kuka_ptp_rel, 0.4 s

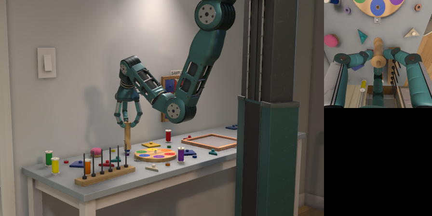R joints 51 16 115 -24 -97 -151, 298 -342 165, 0 0 -100, 0 100 0, 23, tips 0 -19 152, 17 10 152, -17 10 152. Torso joints 696. Base. Camera 650 1326 481, -28 -95 -15, -96 28 1

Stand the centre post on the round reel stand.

PTP_REL {A1 14.55, A2 -0.87, A3 -1.38, A4 7.73, A5 5.51, A6 -8.78}
GRIP(7.9)
